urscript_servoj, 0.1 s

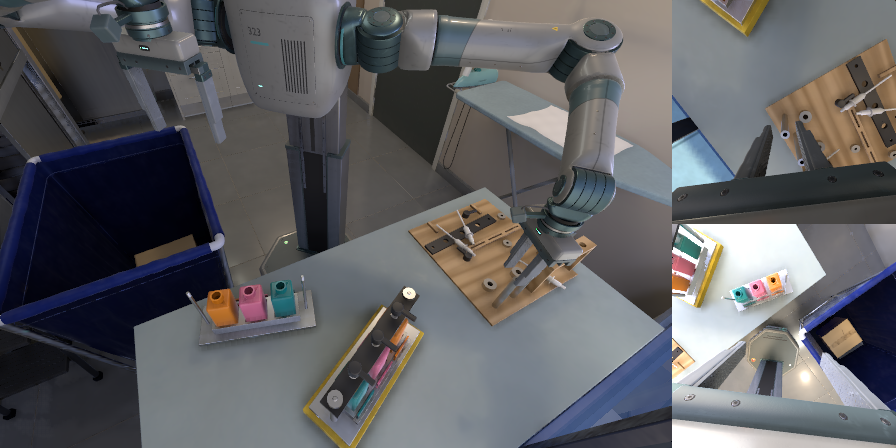R joints 106 25 -79 120 -68 98 -82, 439 -55 471, 0 0 -100, 0 -100 0, 128. L joints 70 100 -92 104 88 -68 -62, 349 677 180, 0 0 -100, -92 -40 0, 40. Torso joints 859. Base. Camera 865 381 789, -64 -20 -74, -30 95 1
servoj([1.8553, 0.4340, -1.3725, 2.1002, -1.1847, 1.7051, -1.4232]) # right
rq_move(0) # right
servoj([1.2164, 1.7401, -1.5977, 1.8136, 1.5381, -1.1905, -1.0846]) # left
rq_move(175) # left
set_torso([0.859])
set_base([0.000, 0.000, 0.0000])

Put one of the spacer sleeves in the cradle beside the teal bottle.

servoj([1.8549, 0.4350, -1.3726, 2.1002, -1.1848, 1.7054, -1.4242]) # right
servoj([1.2043, 1.7483, -1.6133, 1.7649, 1.5536, -1.1611, -1.1481]) # left
set_base([0.000, 0.000, 0.0002])
